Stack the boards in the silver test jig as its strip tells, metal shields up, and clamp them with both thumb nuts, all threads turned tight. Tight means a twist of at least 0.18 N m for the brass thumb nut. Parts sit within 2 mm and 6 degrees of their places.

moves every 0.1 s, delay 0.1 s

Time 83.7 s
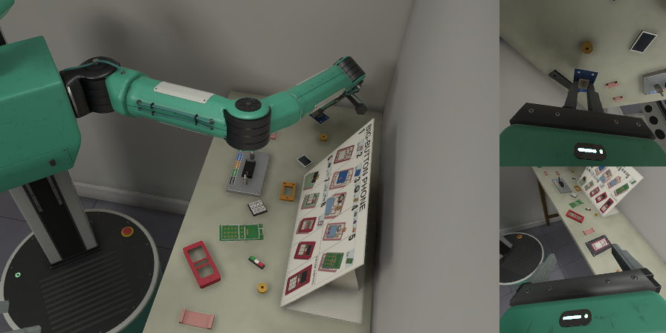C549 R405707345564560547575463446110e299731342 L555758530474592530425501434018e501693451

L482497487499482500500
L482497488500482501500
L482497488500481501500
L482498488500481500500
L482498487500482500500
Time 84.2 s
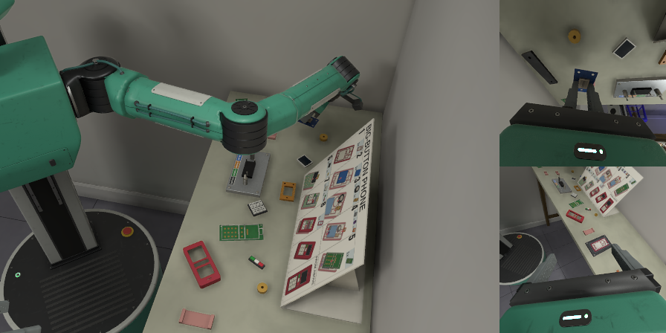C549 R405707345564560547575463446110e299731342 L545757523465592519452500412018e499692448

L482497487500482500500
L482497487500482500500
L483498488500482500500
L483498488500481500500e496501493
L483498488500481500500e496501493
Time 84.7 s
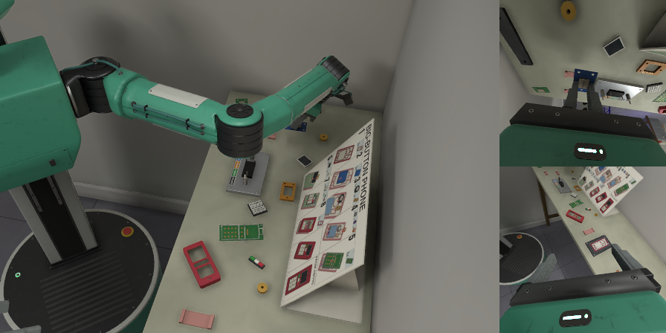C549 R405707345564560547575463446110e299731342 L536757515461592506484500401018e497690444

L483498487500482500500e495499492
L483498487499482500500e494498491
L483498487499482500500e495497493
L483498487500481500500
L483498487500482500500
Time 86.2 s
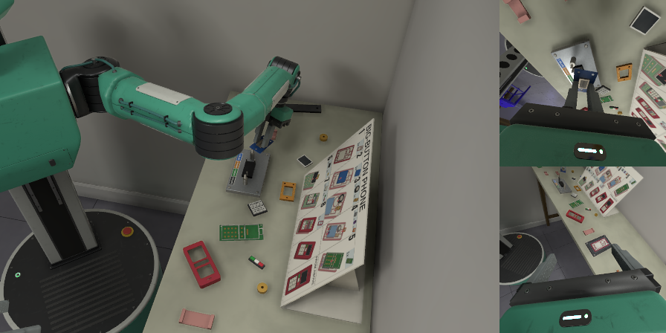C549 R405707345564560547575462446110e299731342 L511756495476592469578500437018e486679432

L485501489500482500500
L485503489500482500500
L486506490500482500500
L488508491500483500500
L493511495500488500500
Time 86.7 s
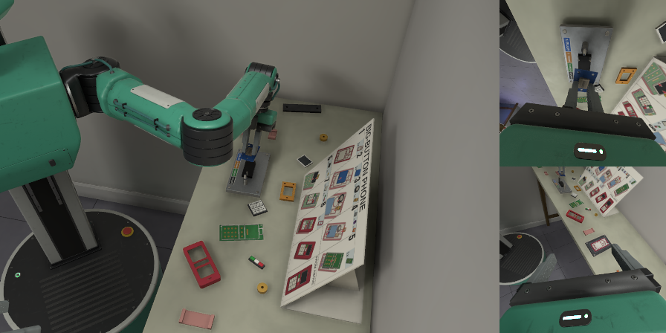C549 R405707345564560547575462446110e299731342 L504758488488592463595499468018e481678427

L497512499500494500500
L499508501
L499502501500499500500
hold
hold
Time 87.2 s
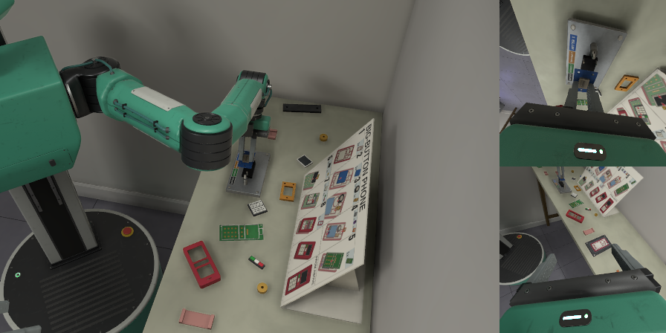C549 R405707345564560547575463446110e299731342 L502763486492592461598500480018e481680426

hold
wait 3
L500499501
hold
hold
hold
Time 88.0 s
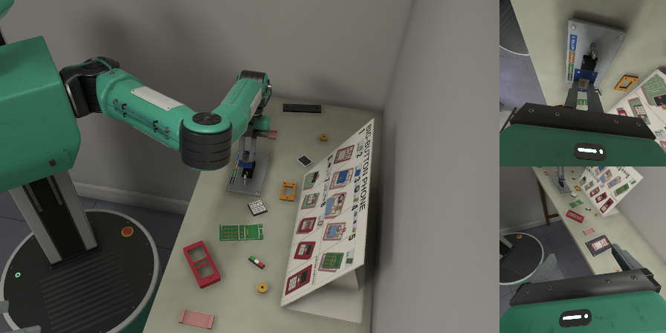C549 R405707345564560547575463446110e299731342 L502763487492592461598500480018e481679426

L500501501
L501503501
L502504501499501500500
L502504501
L501504500
L501504500
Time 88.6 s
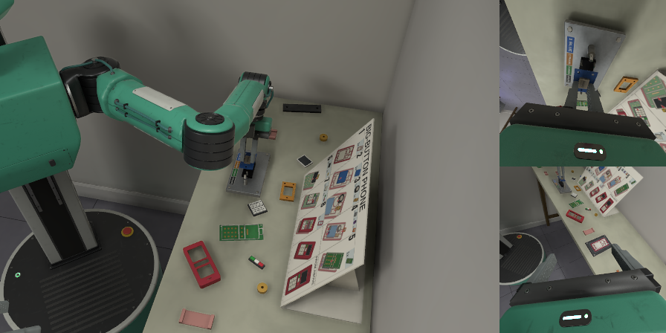C549 R405707345564560547575462446110e299731342 L503765487492592461598500479018e482680427

L501504500
L500504501
L499504501
L499505501
L499505500
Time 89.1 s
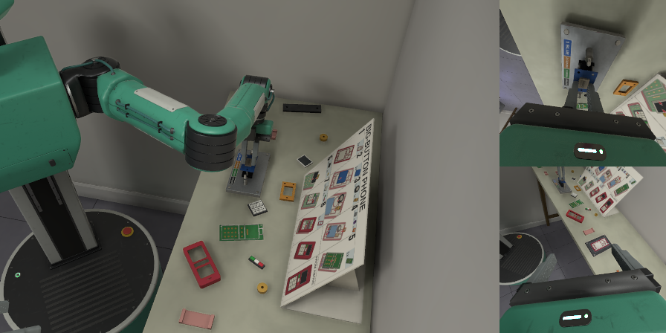C549 R405707345564560547575462446110e299731342 L504768487492592461598500479018e483682427

L499505500
L499505501
L499505501
L499505501
L499504501
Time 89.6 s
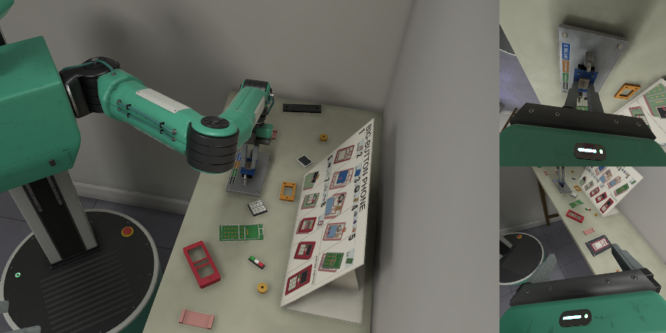C549 R405707345564560547575462446110e299731342 L504771486492592461598499479018e484684428

L499504501
L500503501
L500501501
hold
hold
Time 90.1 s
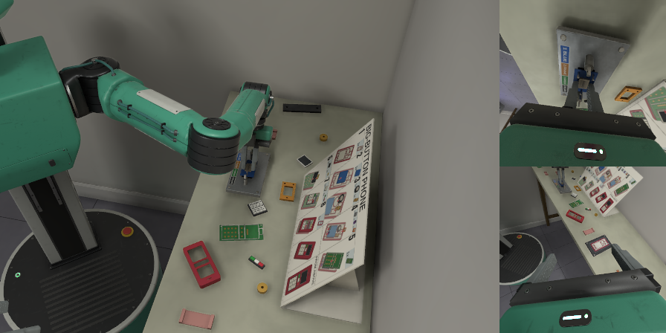C549 R405707345564560547575462446110e299731342 L504773486492592461598500479018e484685428

L500499501
hold
hold
hold
L499499501
hold
hold
hold
L499499501500500500510
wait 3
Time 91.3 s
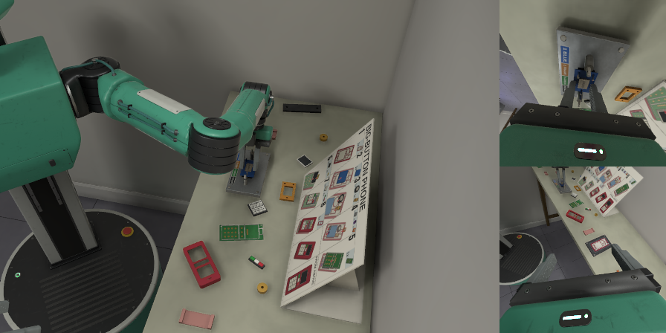C549 R405707345564560547575462446110e299731342 L504773487492592461598500479028e484685428

L500497500
L500489500
L502479499501500500500
L510470494
L521467487502499500520
L532476480502498500500
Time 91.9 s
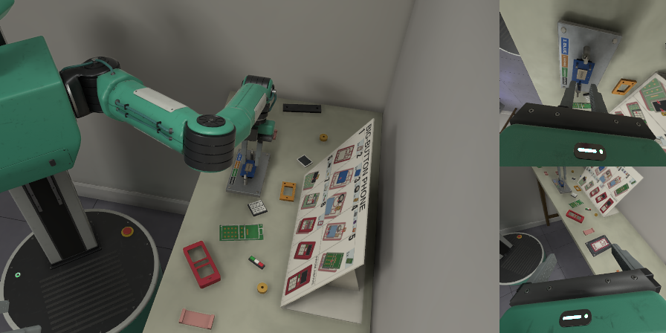C549 R405707345564560547575462446110e299731342 L506765485492592462598500479028e482681426

L539490475502498500500
L542504474502499499500
L539515477502499499500
L527524484502498499500
L516529491
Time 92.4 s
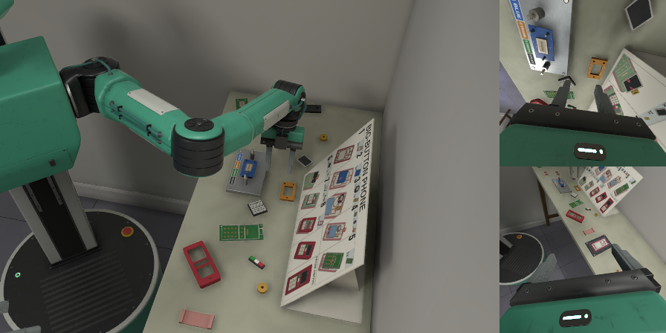C549 R405707345564560547575463446110e299731342 L526762473493594466598501481048e478681422

L506525497
L501517500
L499507501
hold
L499499501
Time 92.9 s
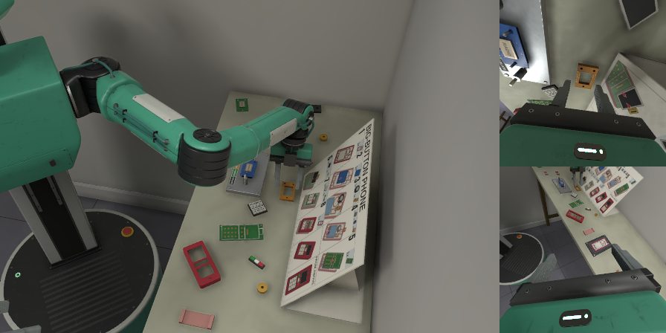C549 R405707345564560547575462446110e299731342 L531773470494594466598500483048e479687422

L499499501501500500500
hold
hold
L500504499
L501509498499500500500
